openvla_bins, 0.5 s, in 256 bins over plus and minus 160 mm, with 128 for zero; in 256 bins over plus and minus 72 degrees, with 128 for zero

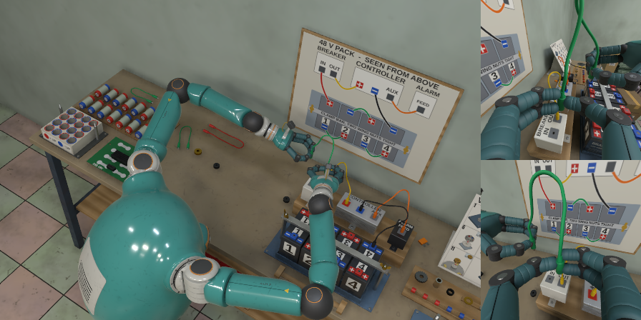R 292 26 1764, 23 -47 85, 97 17 -17, 3, tips 0 -12 129, 12 7 130, -12 9 130. L 250 -20 1825, 88 48 0, -36 67 -65, 4, tips 0 12 130, 12 -8 131, -12 -10 132. Base. Camera 1603, 5 -68 -73

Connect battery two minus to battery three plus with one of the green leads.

128 128 128 128 128 128 0 128 128 128 128 128 128 128 128 128 128 128 128 128 128 128 0 128 128 128 128 128 128 128 128 128 134 119 109
